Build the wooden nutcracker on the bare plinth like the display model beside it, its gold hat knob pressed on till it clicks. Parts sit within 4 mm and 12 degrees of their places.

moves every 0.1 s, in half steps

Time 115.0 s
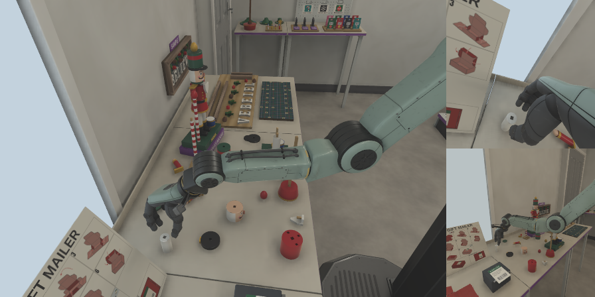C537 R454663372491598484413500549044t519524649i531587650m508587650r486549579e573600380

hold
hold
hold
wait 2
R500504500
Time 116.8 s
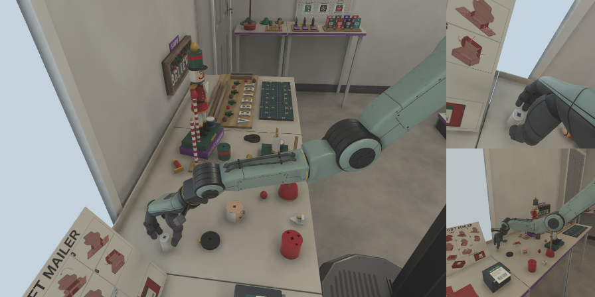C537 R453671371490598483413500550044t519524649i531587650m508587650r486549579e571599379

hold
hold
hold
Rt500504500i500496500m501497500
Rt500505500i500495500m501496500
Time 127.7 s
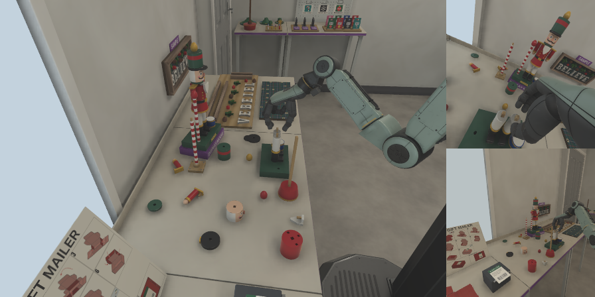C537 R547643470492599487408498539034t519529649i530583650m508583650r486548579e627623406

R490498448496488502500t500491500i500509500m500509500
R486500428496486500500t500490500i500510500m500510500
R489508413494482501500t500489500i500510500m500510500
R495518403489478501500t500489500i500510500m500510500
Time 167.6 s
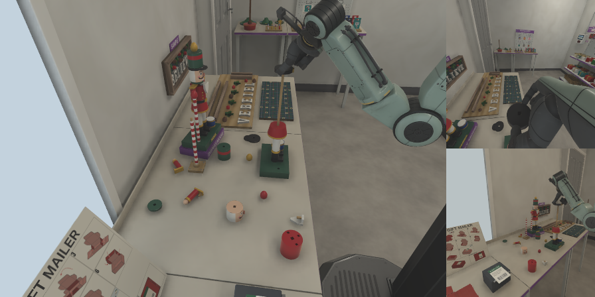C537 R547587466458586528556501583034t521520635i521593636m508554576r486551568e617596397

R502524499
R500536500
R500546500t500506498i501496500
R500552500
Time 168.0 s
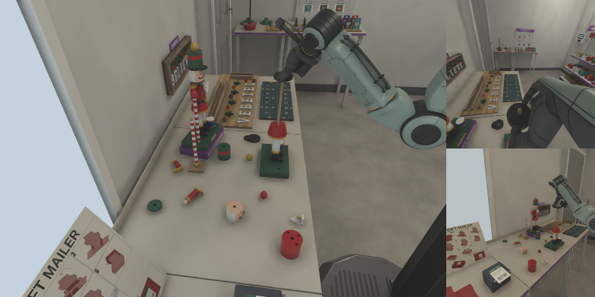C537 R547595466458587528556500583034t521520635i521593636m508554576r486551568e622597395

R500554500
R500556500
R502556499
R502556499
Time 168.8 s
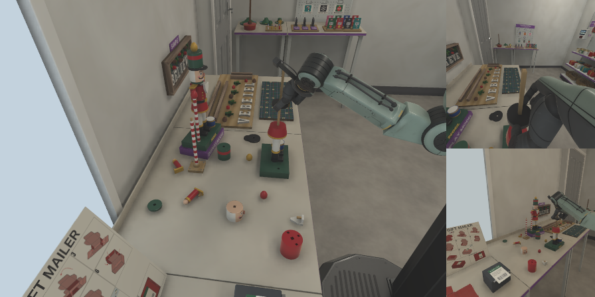C537 R547620466458586528556501583034t521521634i521594637m508554576r486551568e632599390

R502554499
R499554498
R499554498
R500546500
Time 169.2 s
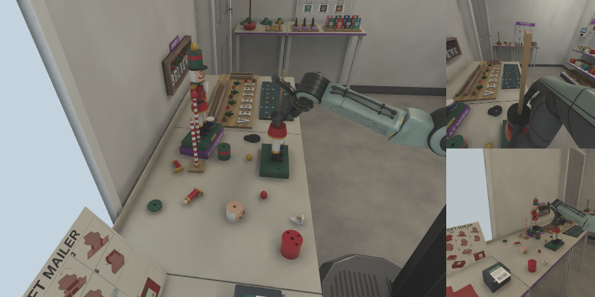C537 R547632466458586528556500583034t521521634i521594637m508554576r486551568e635599389

R502536499
R502524499
R500514500
R500508500t500504500i500494499
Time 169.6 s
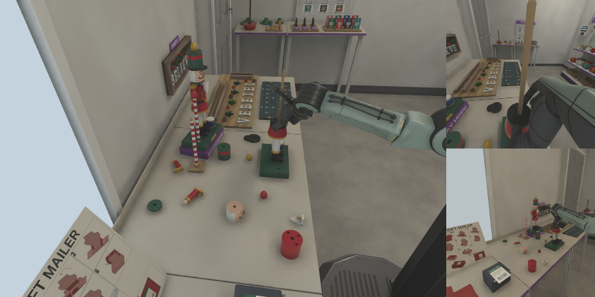C537 R547638466458586528556501583034t521521634i521594637m508554576r486551568e636599389

hold
hold
R502498499t500503499i500496499
R502496499t500501500i500499500
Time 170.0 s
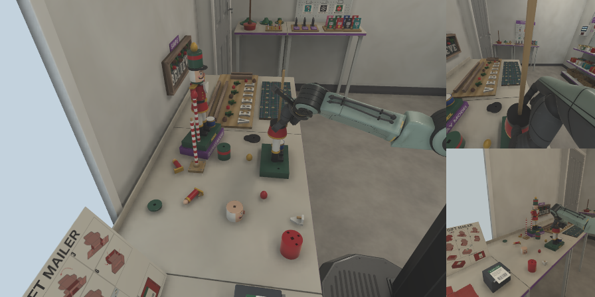C537 R547639466458586528556501583034t520520634i520593637m508554576r486551568e636599389

R502496499t500500501i500500501
R502496499t500499502i500501502
R502496499i500501503
R504496498t499500502
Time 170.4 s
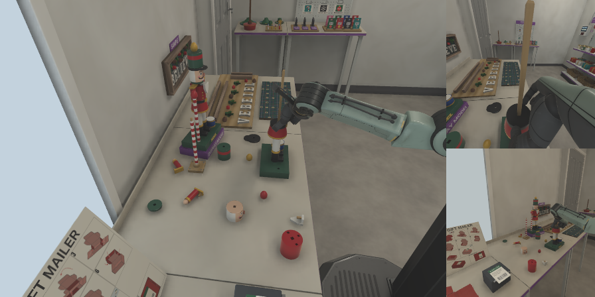C537 R548638466458586528556501583036t520519636i520595639m508554576r486551568e636599389

R513494491t499497506i499503505m500499502r500499502
R523492483t499496506m500499507r500498506
R537486475i500501502m500498509r500499506
R547482470t500499501m500499508r500499507
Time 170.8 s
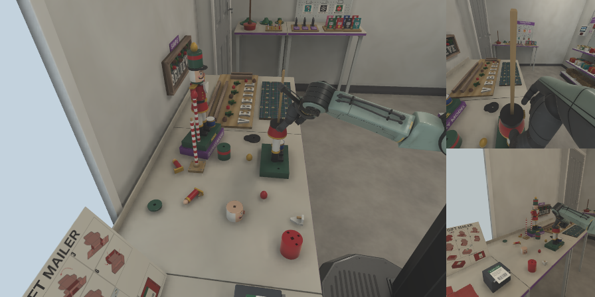C537 R552636462458586528556501583041t519515642i520598644m508552583r486550573e642599386

R542486472m500500506r500499506
R529490482m500501504
R513496491
Rr500500501
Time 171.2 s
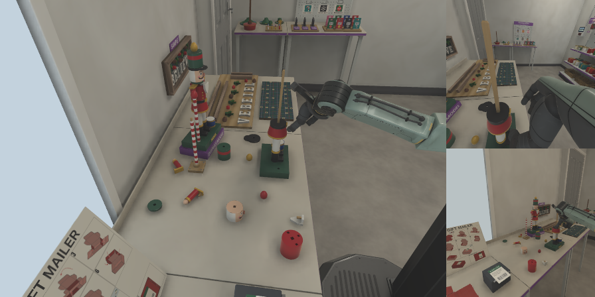C537 R559633458458586528556501583041t519515642i520597643m508552589r487549579e649598384

Rm500500501
hold
hold
Rt500497502i499504503
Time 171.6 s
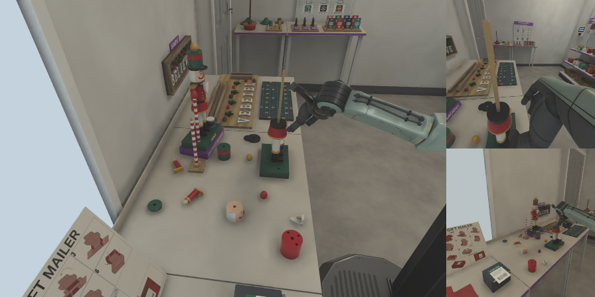C537 R559633458458586528556501583041t519515642i520597643m508552590r487549579e649598384

Rt503488505i499513506
Rt501480506i500521505
Rt500479503i501517502
Rt501486500i501509500
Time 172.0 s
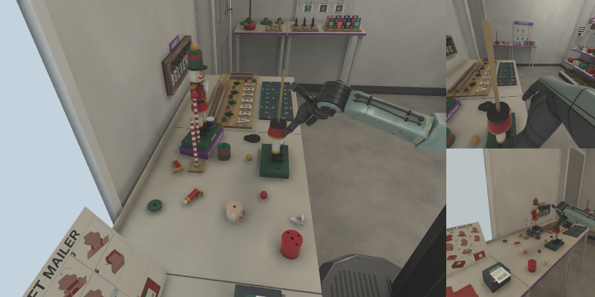C537 R559633458458586528556501583072t520495648i519619649m508552590r487549579e649598384

Rt499492499i500506499
hold
hold
hold
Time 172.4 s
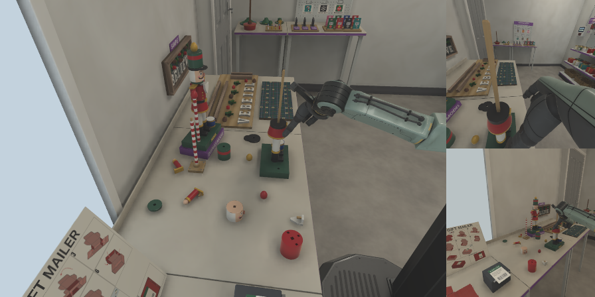C537 R559633458458586528556501583083t519487647i519625648m508552590r487549579e649598384

B499500500
B492500500
B480500500
B467500500
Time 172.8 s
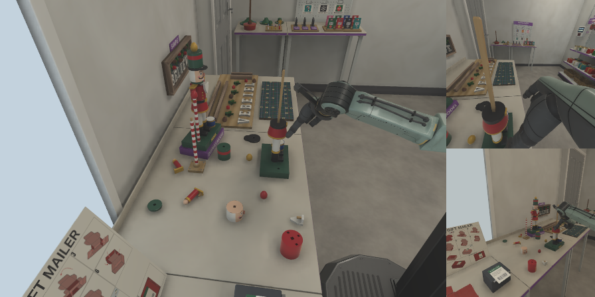C537 R564634457458587528556500583083t519487647i519625648m508552590r487549579e652598383

B457500500
B451500500
B451500500
B456500500
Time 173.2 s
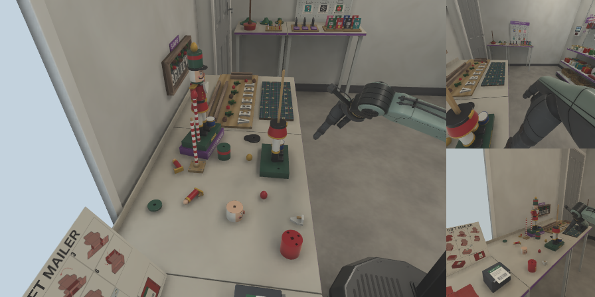C537 R586633452458586528556501583083t519487647i519625648m508552590r487549579e672598379

B465500500
B477500500
hold
hold
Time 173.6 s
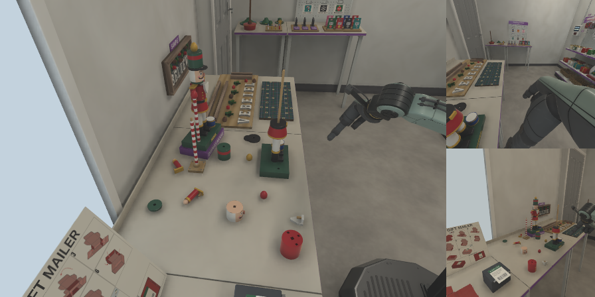C537 R594633450457586528556501583083t519487647i519625648m508552590r487549579e683598376

hold
hold
hold
hold
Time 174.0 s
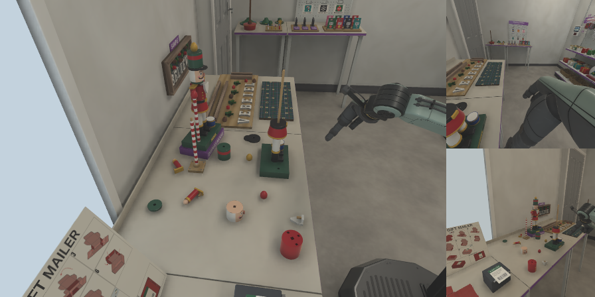C537 R593633451458586528556501583083t519487647i519625648m508552590r487549579e683598377

R502504499
R498518501e500518500
R496534502e500536500
R498546501e500544500
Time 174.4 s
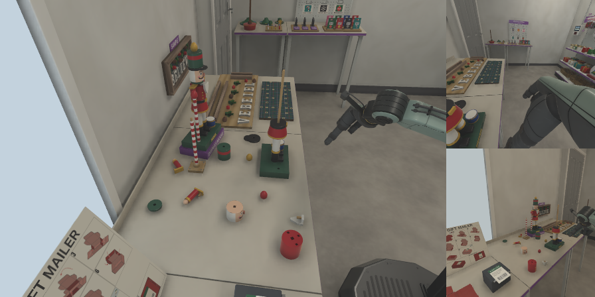C537 R593639451458586528556501583083t519487647i519625648m508552590r487549579e683602377

R502550499e502542499
R502546499e502540499
R500540500e500540500
R498528501e498540501
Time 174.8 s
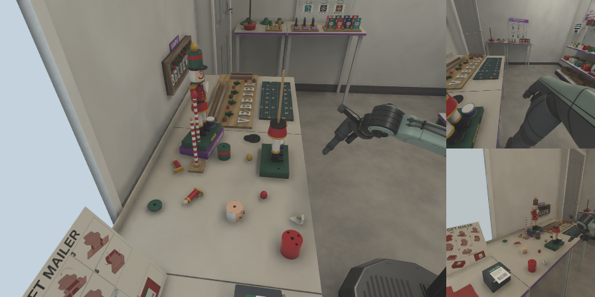C537 R593649451458586528556501583083t519487647i519625648m508552590r487549579e683611377

R500512500e498524501
hold
hold
hold
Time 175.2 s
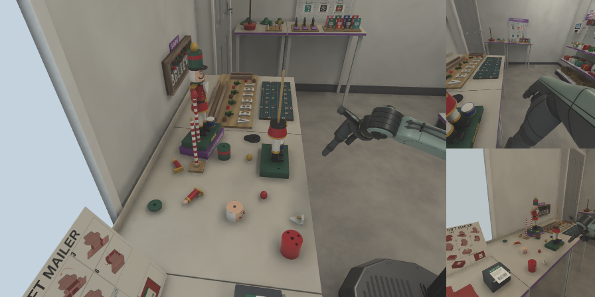C537 R593649451458586528556501583083t519487647i519625648m508552590r487549579e683614377

hold
R491502487t500502501i500493502
R481506474499502498500t500506502i500490502
R469512456500502500500t500509501i500488501
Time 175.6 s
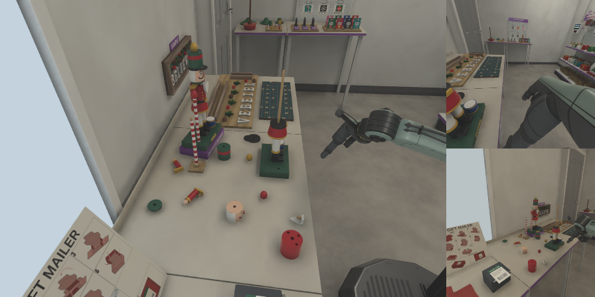C537 R591650447459587528557500582074t520491649i519616650m508552590r487549579e682615377

R459520438502500504500t500510501i500489500
R454530425505496509500t500510500i500490500
R454538416508494514500t500510500i500490500
R459544413510490518500t500510500i500490500
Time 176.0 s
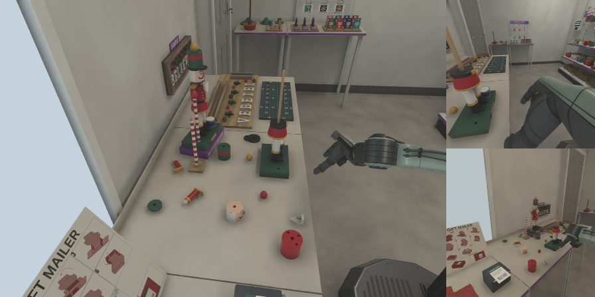C537 R580657430451581532554500584054t520504649i520602650m508552590r487549579e680615380

R464548413512486521500t500509500i500490500
R470552412511482524500t500509500i500490500
R475552409512480526500t500509500i500489500
R479548407509478525500t500509500i500495500
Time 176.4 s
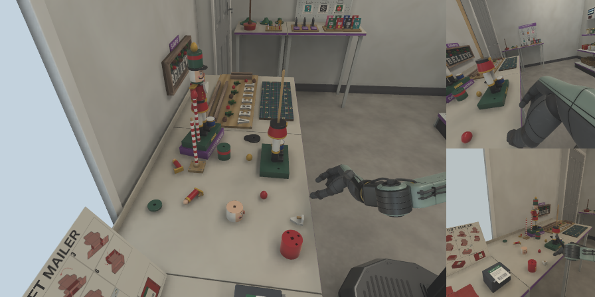C537 R573667410434568532543499590036t520516649i520589650m508552590r487549579e681615381

R480542409507474521500t500509500i500495500
R480534418505474518500t500505500i500498500
R482526430502474512500t500502499i500493499m500500499r500500499
R488514457499478507500i500499500m499500500r500500501
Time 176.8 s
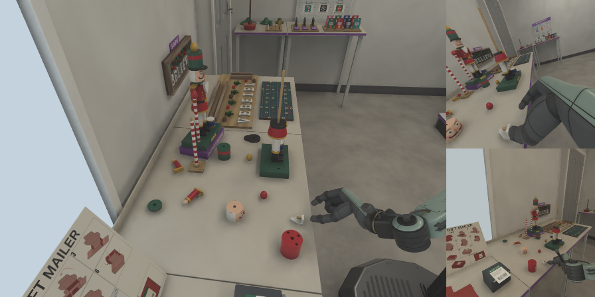C537 R568673393422558522527499596027t520522649i520584650m508552589r487549579e680615383

R494506481499486503500t500504500m500500501r500500501
R499504494498492501500t500503500i500498500m500501500r500499500
Rt500507499i500493498m500500497r500500497
Rt500502500i499500500m500500501r500500499
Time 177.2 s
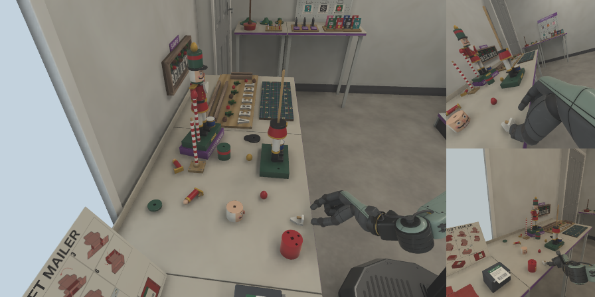C537 R567674391420557518522500598020t520527648i520581649m508552588r487548578e682614384

R498500501500500500500m500500501r500500501
hold
hold
R496504497i500501500
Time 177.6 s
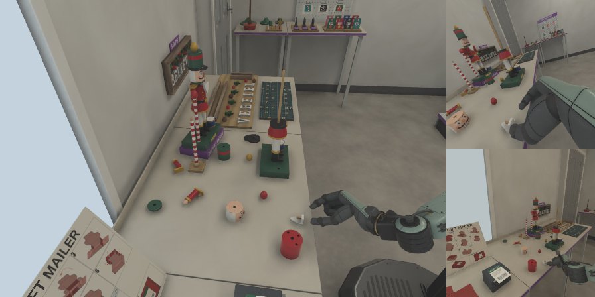C537 R567674391420557518522500598023t520527649i520585650m508553589r487548580e682615383

R490510494500502500500
R484512495
R481514499
R479516503
